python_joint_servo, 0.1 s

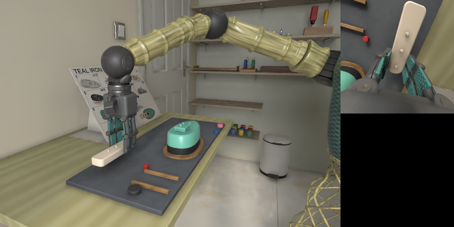R joints 113 14 53 71 -57 -70 -14, 902 -21 63, 0 0 -100, 85 -53 0, 37. Torso joints 511. Camera 830 582 306, -11 -96 -25, -99 12 0
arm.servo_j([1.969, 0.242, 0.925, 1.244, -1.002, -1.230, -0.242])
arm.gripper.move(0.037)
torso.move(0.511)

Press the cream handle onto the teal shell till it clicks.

arm.servo_j([2.035, 0.285, 0.926, 1.347, -0.994, -1.235, -0.202])
arm.gripper.move(0.026)
